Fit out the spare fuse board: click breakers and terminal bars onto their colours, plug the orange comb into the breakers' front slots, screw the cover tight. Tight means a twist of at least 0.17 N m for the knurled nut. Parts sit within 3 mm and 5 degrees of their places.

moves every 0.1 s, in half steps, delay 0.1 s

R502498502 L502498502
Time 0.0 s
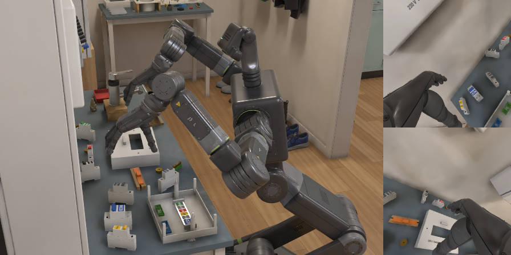C526 R460677662500600500400500505096t515488623i521606624m504606625r487607622l472604602e490637740 L462666560500600500600500495096t515512623i521394624m504394625r487393622l472396602e537669531

R502492502 L504492501
R504480501e502490498 L507480503e498492500
R507464503500500502500e506476497 L507464503500500502500e498478500
R507450503e510462496 L505450503e500464500
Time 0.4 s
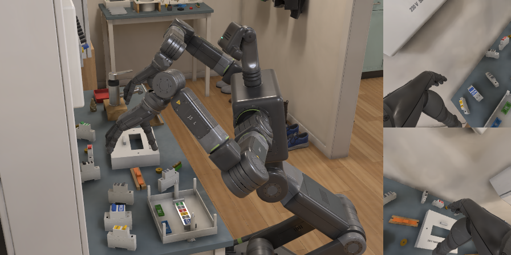C526 R461673662500600500400500505096t515488623i521606624m504606625r487607622l472604602e491635740 L462662560500600500600500495096t515512623i521394624m504394625r487393622l472396602e537667532

R507444503e511456496 L504442501e498454502
R502440502e513454496 L502438502e495450505
R500450502e511458496 L500448502e496456503
R500456502e510460496 L500454502e500460502
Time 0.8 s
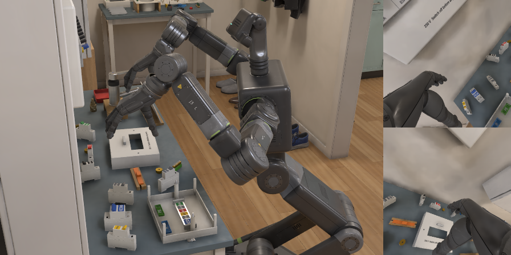C526 R461662662500600500400500505096t515488623i521606624m504606625r487607622l472604602e493626740 L463651560499600501600501495096t515512623i521394624m504394625r487393622l472396602e536657532

R500452502e512456498 L501452504e500458502
R500454502e510458498 L501454504e500458502
R500456502e510458498 L502456502e500460502
R500458502e508460497 L500458502e500462502
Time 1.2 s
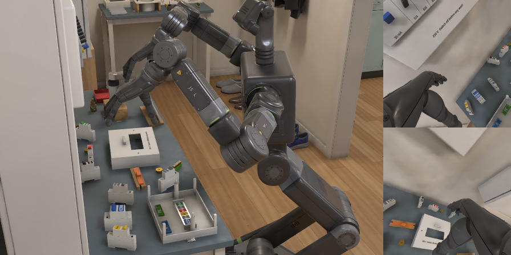C526 R461654662500600500400500505096t515488623i521606624m504606625r487607622l472604602e495620739 L462643560499600500600501495096t515512623i521394624m504394625r487393622l472396602e535650533

R500458502e508460497 L500456502e496462503
R500460502e506462497 L498458502e496464503
R500460502e506462497 L499458504e494466503
R500464502e504464499 L499464504e494468503
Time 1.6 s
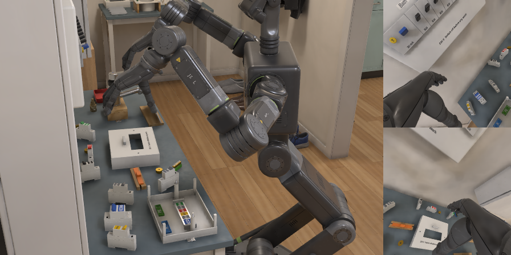C526 R461645662500600500400500505096t515488623i521606624m504606625r487607622l472604602e497609739 L462634560499600500600501495096t515512623i521394624m504394625r487393622l472396602e534641534

R500476502e502470500 L500474502e498476500
L500488502500500498500e496492501
Le496502501
R501498504
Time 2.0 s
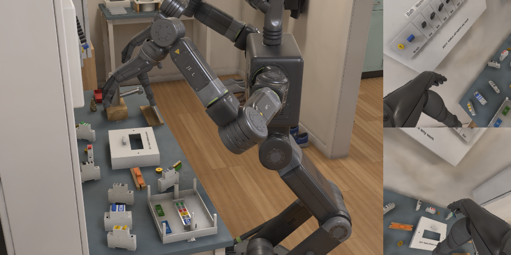C526 R460642662500600501400500505096t515488623i521606624m504606625r487607622l472604602e497606739 L462631560500600500600500495096t515512623i521394624m504394625r487393622l472396602e533638534

hold
hold
hold
B500501503
B500504512
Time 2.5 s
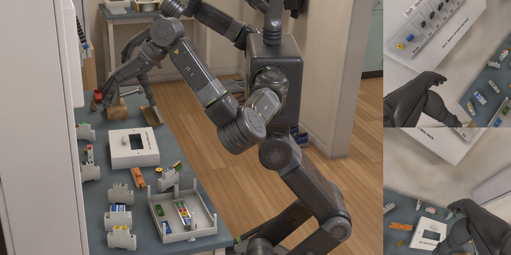C526 R460642662500600500400500505096t515488623i521606624m504606625r487607622l472604602e497606739 L462631560500600500600500495096t515512623i521394624m504394625r487393622l472396602e533638534

B500508526
R504498497500500498500 B500513540
B499517553
R504498497500500500500 B499521563
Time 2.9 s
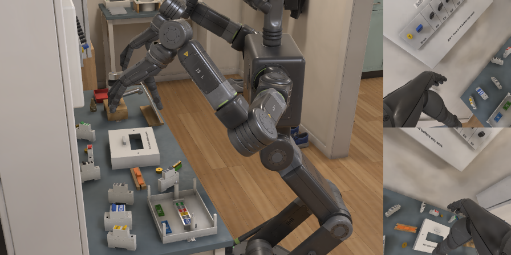C526 R461642650501600500400501496096t515488623i521606624m504606625r487607622l472604602e490606726 L471631548500600500600500504096t515512623i521394624m504394625r487393622l472396602e548638526

B498523570
B498524574
B498525576
B498525578
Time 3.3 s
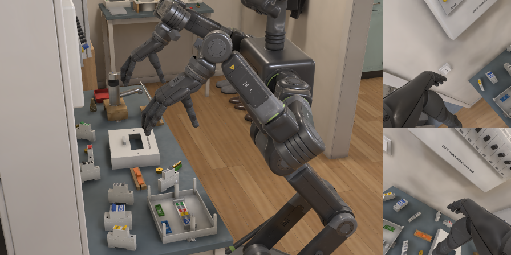C526 R466642621500600500402500479096t515488623i521606624m504606625r487607622l472604602e482606706 L494631523500600501598500521096t515512623i521394624m504394625r487393622l472396602e570638517

B498523573
B499521568
B499519559
B499516549
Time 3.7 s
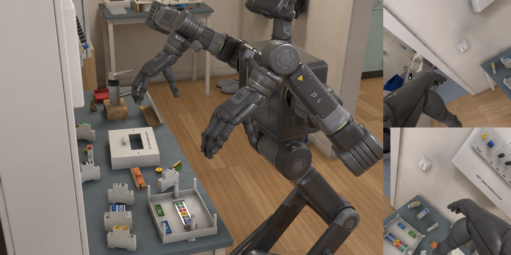C526 R480642588500600500410500456096t515488623i521606624m504606625r487607622l472604602e475606671 L531631498500600501590500544096t515512623i521394624m504394625r487393622l472396602e608638510

B500512537
B500507522
hold
hold
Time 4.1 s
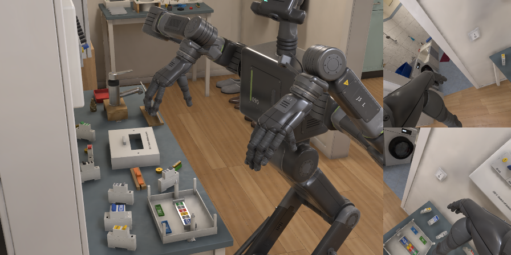C526 R488642575500600500414500448096t515488623i521606624m504606625r487607622l472604602e475606660 L546631491500600501585500552096t515512623i521394624m504394625r487393622l472396602e620638510

hold
hold
hold
hold
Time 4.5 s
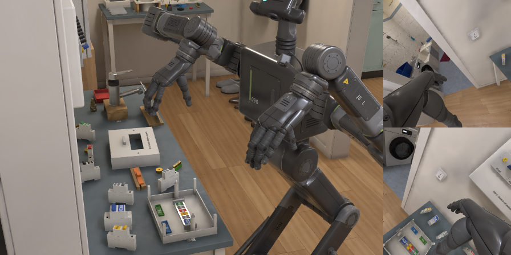C526 R488642576500600500414500448096t515488623i521606624m504606625r487607622l472604602e475606660 L546631492500600500586500552096t515512623i521394624m504394625r487393622l472396602e620638510

hold
hold
hold
hold
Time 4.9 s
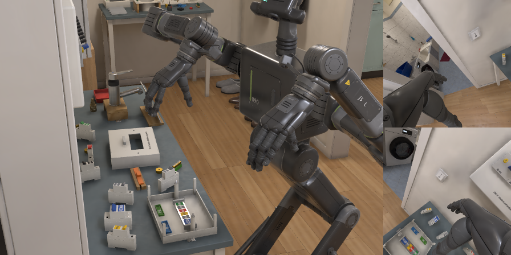C526 R488642576500600500414500448096t515488623i521606624m504606625r487607622l472604602e475606660 L546631491500600501585500552096t515512623i521394624m504394625r487393622l472396602e620638510

hold
hold
Ri501500500r500489501l500498501
Ri502500500m501500500r500458494l502476507
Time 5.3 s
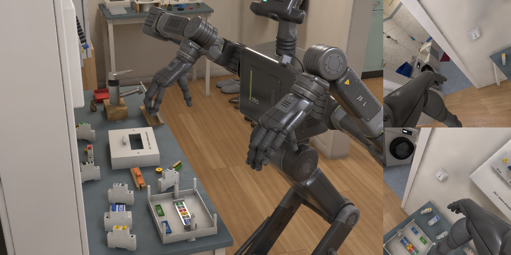C526 R488642576500600500414500448096t515488623i521606624m504606625r487605622l472604602e475606660 L546631491500600500585500552096t515512623i521394624m504394625r487393622l472396602e620638510

Rm502500500r502436467l506446496
Ri502500500m502500500r503448447l507438468
Rr502475453l504461454
Rr501496475l501488464
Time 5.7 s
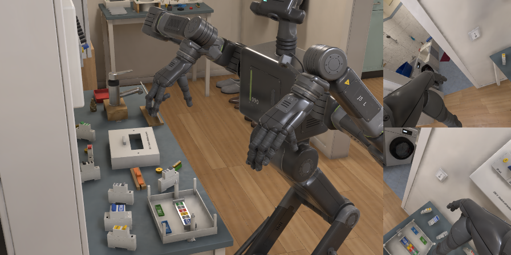C526 R488642576500600500414500448096t515488623i523605624m506606625r490540581l478542588e475606660 L546631492500600500585500552096t515512623i521394624m504394625r487393622l472396602e620638510

Rr500500493l501500485
Ri500498501r500500497l501500494
R496502511500502500500t500506501i500491501m500494500
R490508522500504500500t500511501i500486501m500488500
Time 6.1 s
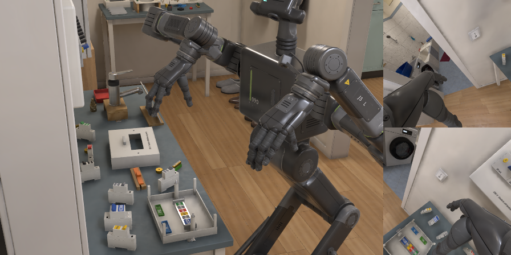C526 R488642576500600500414500449096t515489623i524602625m506605625r490540567l479539561e475606660 L546631491500600500585500552096t515512623i521394624m504394625r487393622l472396602e620638510

R482514536500506500500t500511501i500488500m500488500
R476520547500508500500t500512500i500490499m500488500
R467528565500514500500t500513500i500489500m500488500
R454540587500518500500t500513500i500488500m500488500
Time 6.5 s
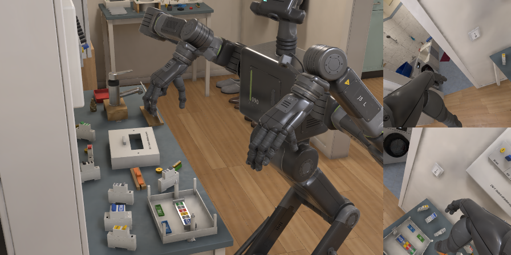C526 R484646583500600500412500453073t515502624i524588625m506591625r490540566l479539560e473607665 L546631492500600500585500552096t515512623i521394624m504394625r487393622l472396602e620638510

R445548603500522500500t500513500i500487500m500488500
R440552612500524500500t500511500i500488500m500488500
R441552614500524500500t500510500i500488500m500488500
R441554614500522500500t500509500i500495500m500488500
